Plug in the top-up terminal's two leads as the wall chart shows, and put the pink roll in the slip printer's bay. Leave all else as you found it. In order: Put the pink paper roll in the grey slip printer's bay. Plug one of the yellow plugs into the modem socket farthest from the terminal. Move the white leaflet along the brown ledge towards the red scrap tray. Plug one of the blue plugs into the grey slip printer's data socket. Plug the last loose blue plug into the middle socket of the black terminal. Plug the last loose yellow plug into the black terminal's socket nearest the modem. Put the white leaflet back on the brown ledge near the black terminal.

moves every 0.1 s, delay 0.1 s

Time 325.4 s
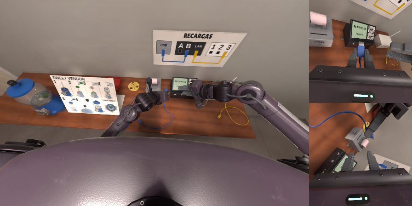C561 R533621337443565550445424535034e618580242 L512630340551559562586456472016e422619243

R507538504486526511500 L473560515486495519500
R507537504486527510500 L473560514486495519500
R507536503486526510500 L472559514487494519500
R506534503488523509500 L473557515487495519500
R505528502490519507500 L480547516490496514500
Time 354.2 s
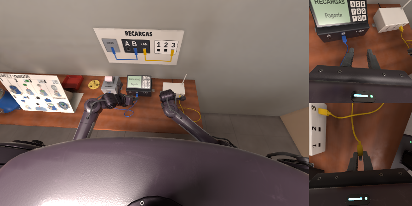C561 R522665328520597511523507403013e566617254 L461653345543573554588478459034e413616234

R489479499498529512500 L538476477501508476500
R489479500498528513500 L546470472501509471500
R489479500498528513500 L548467471502510469500
R489479500497529512500 L547468471502511470500
R488478501498529512500 L539472475501509474500
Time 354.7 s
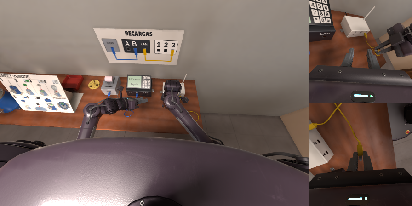C561 R515652328496600501461499408013e558618254 L482639333578543546563444446034e419617228

R488477502498528512500 L529479481500507480500
R488478501498528512500 L516488489501504489500
R488478501498529512500e486501496
R488478502498529512500 L501499498
R489478502498528512500
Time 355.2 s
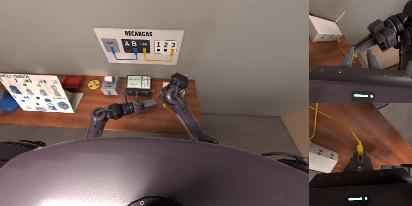C561 R508640329474596505420481443013e552619254 L495630325591516537537429440034e424618225

R490479502498526512500
R491481502498524511500
R494484502498520508500
R496489501499514506500
R498494500500507503500
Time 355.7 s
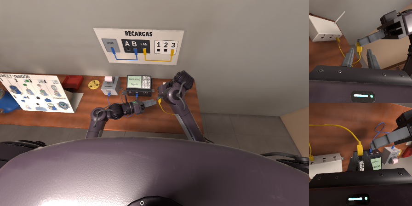C561 R502629331460590517409462487013e548619253 L495630325591516537537429440034e424618225

R499498499500502501500
hold
hold
L509501503499500500500
L517502506499501500500
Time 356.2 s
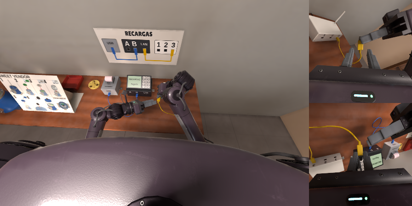C561 R501628331458589520409459493013e548619253 L495630325591516537537429440034e424618225

L520502507
L518503507499500500500
L511501504
hold
hold
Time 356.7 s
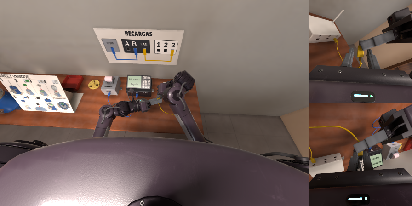C561 R501628331458589520409459493013e548619253 L503631328592517536536428441034e428619230

L500499499500500500466
L500500499
R501499499
hold
L500499499
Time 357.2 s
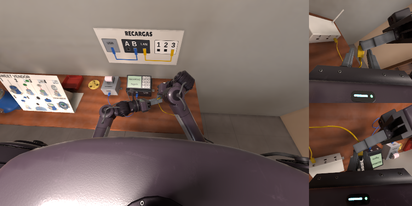C561 R501628331458589520409459493013e548619253 L504631328592517536536428441027e428619230

hold
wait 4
R501499498499500500514
R501499498499500500513
hold
hold
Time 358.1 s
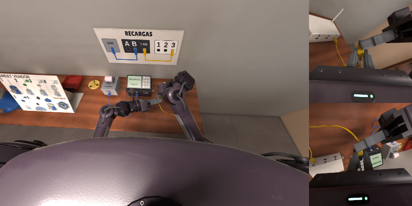C561 R502628331458588520409459492013e548619253 L504631328592517535536428441015e428619230

R501500498
hold
R503494498
R508483495
R513481494502495496508e514499505
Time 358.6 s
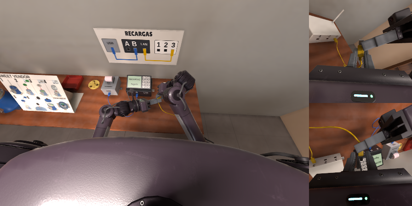C561 R502627331458589520409459493026e549619253 L504631328592517536536428441015e428619230

R516488496505487489500e508500500
R516496498507481484500e508500499 L499504501500499503500
R515504500508478482500e513499503 L494511505498497507500
R514508502508476481500e517498505 L489519510495494513500e501501503
R514510502507475481500 L486527514493492519500
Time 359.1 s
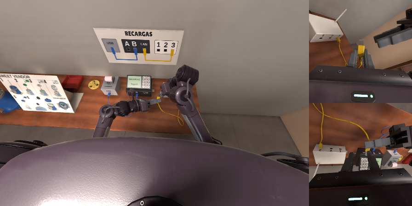C561 R510623330473594520408481465034e556618255 L502634330590522538541429443015e428619231

R514510501506475482500 L483533517492490522500
R514510502505475482500 L480537518492489525500
R513509502505474483500 L478538518491489526500
R513509502504473484500 L477538518491489526500
R513510502504473484500 L477537518491488526500
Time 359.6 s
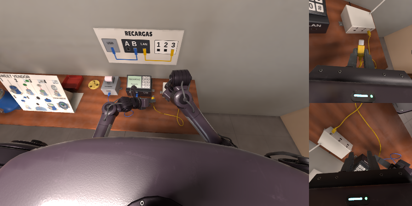C561 R517628331496597523431514429034e566616257 L494650338568558545573444461015e427620235

R513510503504473484500 L477536517491488526500
R513509503503472485500 L477536517491489526500
R513509503503472486500 L477537518491489526500
R512510503503472487500 L480532518493491522500
R512510503503472487500 L488523517496494513500
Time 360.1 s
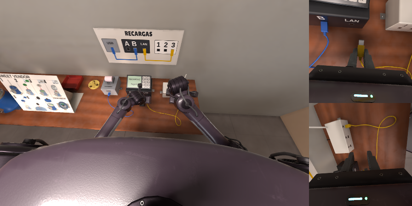C561 R524634334511594533491534406034e574615253 L479674350516590540599488489015e424619251

R511509503503471488500 L495515514498497506500
R511509502503471489500 L499509511
R511509502504471489500 L500505507
R510510503504470490500
R509510504504470491500
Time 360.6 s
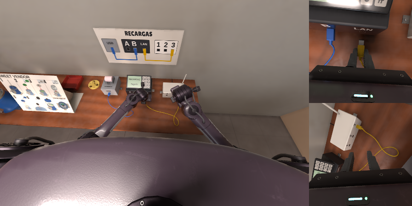C561 R531640336510589545550535420034e579615243 L476682358502593537600500495015e426617262

R509510503505470492500 L500499499
R509510503506470492500
R509510503506470492500e466506471
R509510504507469493500e462505480
R509511503508469495500e466504491
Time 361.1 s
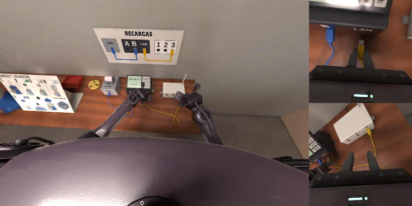C561 R536646338495583555589529466034e567619224 L476682358502593537600500495015e426617263

R508511502508471496500e480502501
R507510501509473497500e498501507
R506507501508477498500
R505505500507483499500
R503503500505489499500
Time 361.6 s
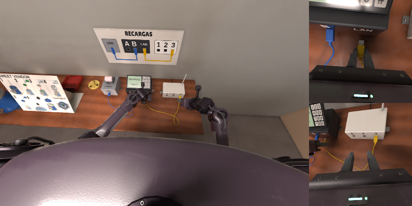C561 R540651340472576559596523517034e560620223 L476683358502593537600500495015e426617263

R501501499
hold
hold
hold
hold
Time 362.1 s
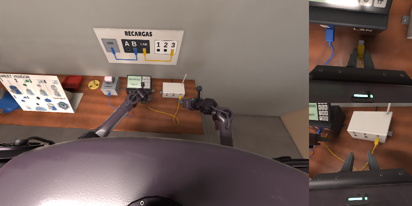C561 R541653340465573559593521531034e563619224 L476682358502593537600500495015e426617263

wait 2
L499500501
L499500503
L500499504
L500499504
L500500504
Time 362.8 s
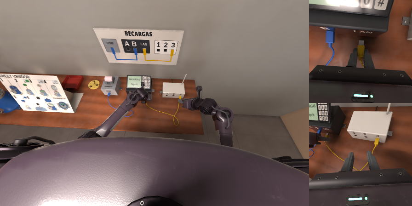C561 R541653340465573559593521530034e563619224 L476683359502593537600500495015e427617264

L500500505
L499499505
L499499504
L500499504
L500499504
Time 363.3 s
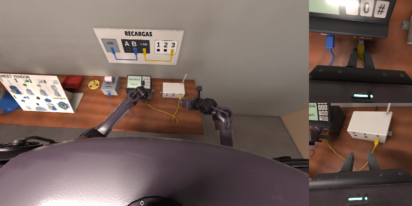C561 R541653340465573559593521530034e563619224 L476683362502593537600500495015e428616266

L500499504
L500499505
L499499506
L499499506
L499499507
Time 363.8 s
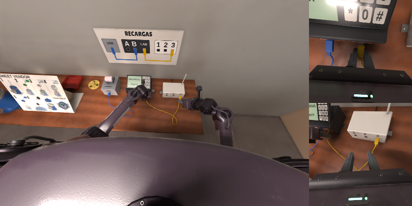C561 R541653340465573559593521530034e563619224 L476683364502593536600500495015e430616268

L500499508
L500499508
L499499505501500499500
hold
hold
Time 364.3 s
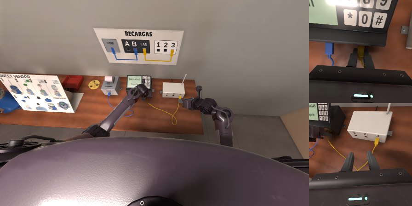C561 R541653341465573559593521530034e563619225 L476683366502593536600500494015e431615270

L499499501
L499499499
L499499498
hold
hold
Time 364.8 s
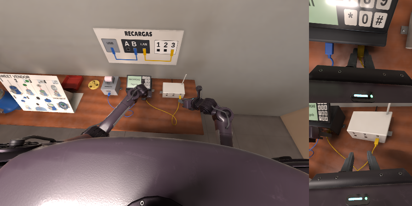C561 R541653340465573559593521530034e563619224 L476683365503593537600499495015e430615268

hold
L499499498500500500515
hold
hold
hold
hold
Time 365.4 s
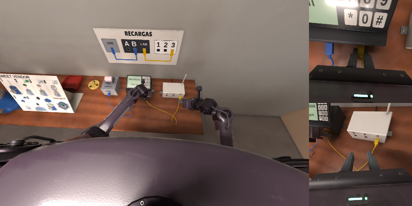C561 R541653340465573559593521530034e563619224 L476683365503593537600499494019e430615268

hold
R500498499 L500497499
R506490497502500501500 L500488495
R512479495505501502500 L499475490501500500504
R519467491508502502500 L495461487505502498500
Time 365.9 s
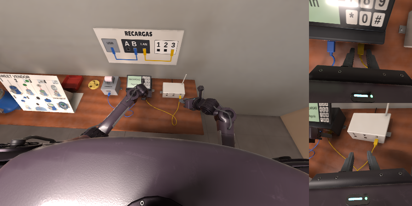C561 R543650339464571560593521531034e563619223 L476679363503593537600499495034e429616267

R524458489510502503500 L493450486510504495500
R527452488511502504500 L490443486514506492500e478504467
R529449488512502504500 L488439487517507490500
R531449488512502504500e519492487 L487436488518507490500
R531448489512503504500e522489486 L488435488519508490500
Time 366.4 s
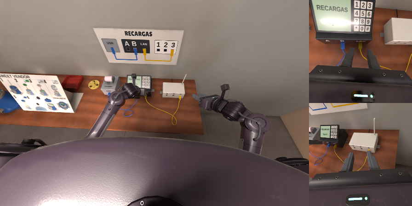C561 R556627335463557573593521531034e568617216 L472653358516582554598490485034e419618251

R531448488512503504500e517491489 L488435487519508490500
R531448487512502504500e519488486 L488436486518508490500
R531447488513502504500e518488487 L488439486517507490500
R530447488513503504500 L489444487516507491500
R529451488512503504500 L491455490513506493500
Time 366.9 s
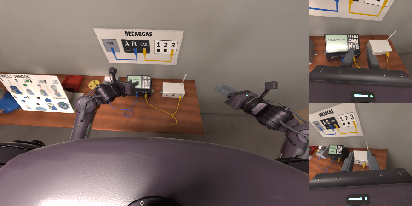C561 R576596328464534587593521531034e578611209 L465614350540552576592481465034e414617234

R526455490510502503500 L493467493509504494500
R522463492508502503500e510495499 L496482496505502497500
R516474494507502502500e509492492
R508486496e505495493
Re501498498
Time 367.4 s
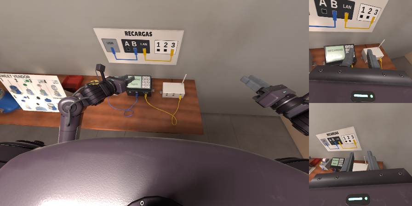C561 R587576323466518592593521530034e583608207 L463603347547540579588480458034e411615230

R500499499
hold
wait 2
R499499498
hold
hold
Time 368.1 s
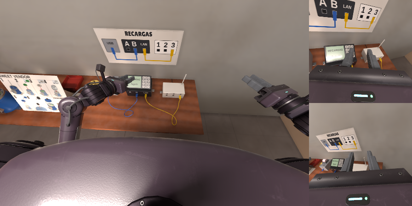C561 R588576323466517592593521530034e583607206 L463603347547540579588480458034e412615230

hold
B500502500
B501506500
R498499499 B503513500
B504520500
L496500501500500499500 B505527501
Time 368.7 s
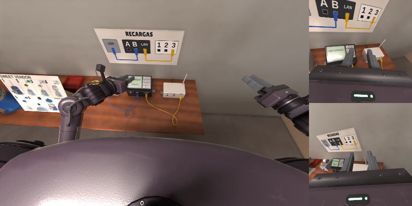C561 R587576323466517592593521530034e581607207 L462603347547540579588480458034e410615231

L496500500 B507533501
B508538500
B508543500
B509549501
B511554501
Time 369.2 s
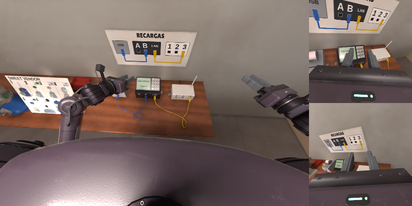C561 R587576323466517592593521530034e583607206 L462603348547540579588479458034e411615230

B512557501
B512560501
B512563501
B512566501
B513567501
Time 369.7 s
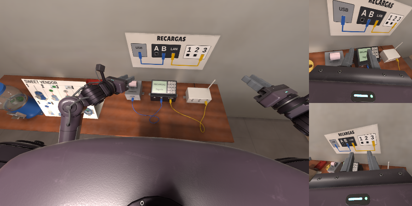C561 R587576323466518592593521530034e583607206 L462603347547540579588479458034e411615230

B513568501
B513568501
B513568501
B513566501
B513564501
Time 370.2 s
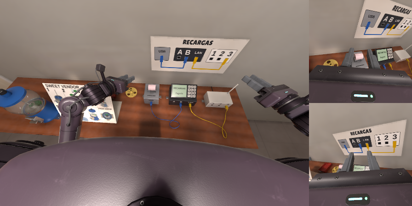C561 R588576323466518592593521530034e583607206 L463603347547540579588479458034e412615230

B512562501
B512559501
B511555501
B510550501
B509546501
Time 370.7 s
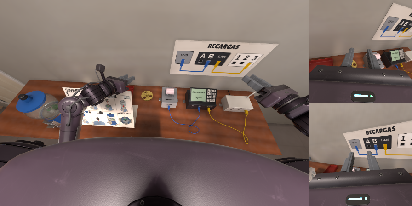C561 R588576323466518592593520530034e584607206 L463603347547540579588479458034e412615230

B508540501
B507535500
B505529500
B504523500
B503516501
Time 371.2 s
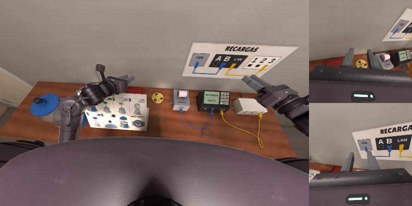C561 R588576323466518592593520530034e584607206 L463603347547540579588479458034e412615230

B502509500
hold
hold
hold
hold
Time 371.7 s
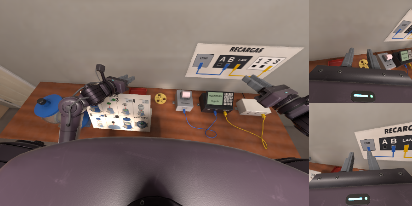C561 R588576323466518592593520530034e583607206 L463603347547540579588479458034e412615230

hold
R486499500499494499516 L485492495502500499500
R474499501497486498500 L471484491504499498500
R461498502495480497500 L459478487505499498500
R451499502494475496500e547471514 L451473485506499497500
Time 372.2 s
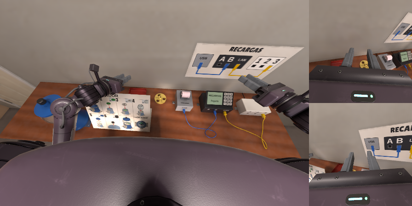C561 R582576323457520588590520539034e588606208 L456599346547537580588479458034e409613227

R441501503494470495500e553463521 L448472485506498496500
R437503502493469494500e549463538 L449472485507498497500
R442504502493473494500e538467545 L455475487506499497500
R449505502494477494500 L460478488505499497500
R454505501496480495500 L464481489505499498500
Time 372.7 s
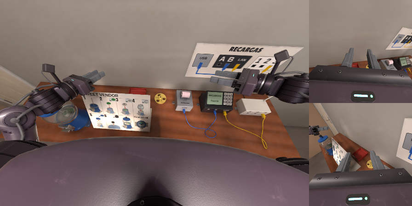C561 R551577325422535552560520577050e612588224 L430585338547525585588479458034e404608217

R463505500497485496500 L474486491504499498500
R471504500497489497500 L483490494
R474504500498490497500 L487492495502499499500
R475504501498490497500e499492534 L488493496
R471506502497489497500 L490494497
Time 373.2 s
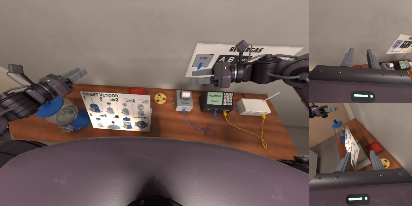C561 R533581326415544527540522589050e622572243 L418578334546519587588479458034e404606215

R462509503496488496500 L494496498501500500500
R455511503496486494500 L498499499
R448513503495485493500e468501563
R443517503495485492500e467485562
R441520504494487492500e464476558
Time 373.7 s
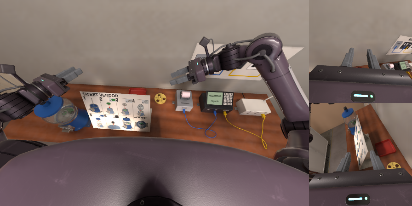C561 R510587328416554500517527595050e609575272 L414576333546517587588479458034e403606215

R442522505494489492500e457478552
R443524506494491493500e450482546
R444526506494493493500e445485539
R445527507494496493500e441489532
R445528507494498494500
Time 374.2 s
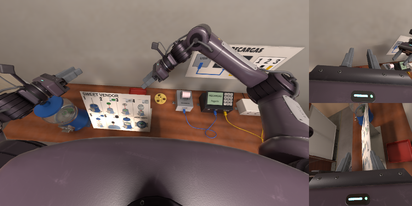C561 R478600331427564475501537593050e584564300 L414576333546517587588479458034e403606214

R447527506493499495500
R451526505494501496500
R461522505495502497500
R471517503496502499500
R483510501498502500500
